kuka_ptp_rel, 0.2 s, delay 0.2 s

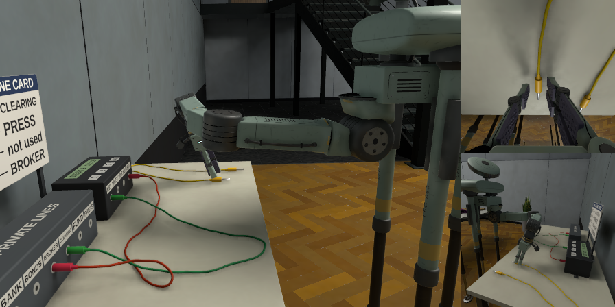R joints -10 95 87 86 67 98 -78, 627 -311 40, -31 0 -95, 0 -100 0, 32. Torso joints 618. Base. Camera 567 922 417, 0 -97 -25, -100 1 -2

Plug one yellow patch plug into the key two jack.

PTP_REL {A1 0.07, A2 -0.17, A3 0.18, A4 -0.12, A5 0.17, A6 -0.15, A7 0.12}
